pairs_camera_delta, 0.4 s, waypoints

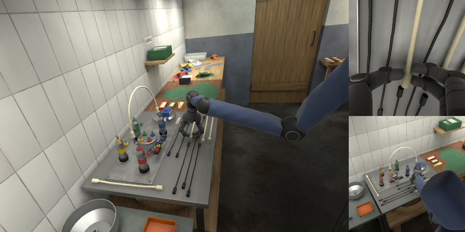R 104 129 1196, 1 89 45, 100 3 -8, 11, tips 0 -16 157, 15 17 158, -15 17 160. Base. Camera 701, -12 -88 -47

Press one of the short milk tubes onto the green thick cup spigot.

position x=-27 y=-54 z=-1 rotation rx=+11.7 ry=-16.0 rz=-2.3 grip=-11 thumb thumb_x=+0 thumb_y=+11 thumb_z=-5 index index_x=+0 index_y=-7 index_z=-3 middle middle_x=+0 middle_y=-13 middle_z=-6 | base forward=+0 left=+0 turn_left=+0.0
